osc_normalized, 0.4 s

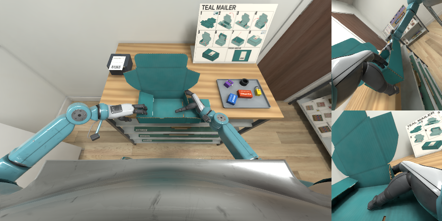R 462 -69 18, 18 92 -34, 97 -10 24, 96, tips 24 -12 123, 20 97 126, 4 106 125. L 359 135 51, 21 -33 -92, -28 88 -38, 73, tips 15 -4 125, 21 -91 126, 4 -93 126. Base. Head 0 62. Camera 123 0 549, 47 0 -88, 0 -100 0

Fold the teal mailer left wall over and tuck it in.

[0.000, 0.000, 0.000, 0.000, 0.000, 0.000, -0.99, -0.010, 0.000, 0.000, -0.003, -0.004, 0.006, 0.000, 0.000, 0.000, 0.165, -0.006, 0.000, 0.261, -0.333, -0.139, -0.45, 0.000, 0.000, 0.000, 0.000, 0.000, 0.000, -0.004, 0.008, -0.008, 0.000, 0.000, 0.000, 0.000, 0.000]
